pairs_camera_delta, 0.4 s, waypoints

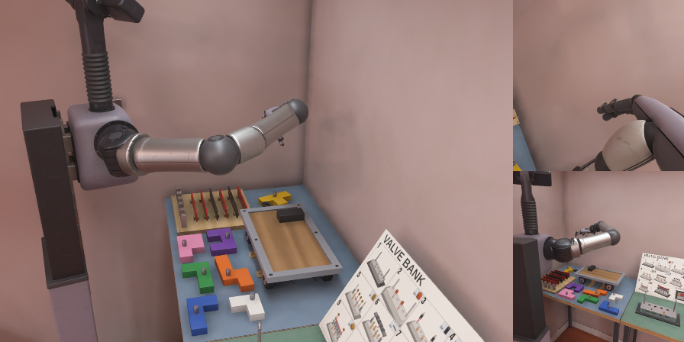R 51 -119 1531, 3 57 82, -48 -71 51, 81, tips 13 -11 103, 20 89 104, 5 90 105, -9 34 55. Base. Camera 873, 1 -91 -42

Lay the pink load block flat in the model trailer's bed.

position x=+2 y=+155 z=-75 rotation rx=-30.1 ry=-5.6 rz=-1.7 thumb thumb_x=+0 thumb_y=+0 thumb_z=+0 middle middle_x=+0 middle_y=+0 middle_z=+0 ring ring_x=+0 ring_y=+0 ring_z=+0 | base forward=+0 left=+0 turn_left=+0.0
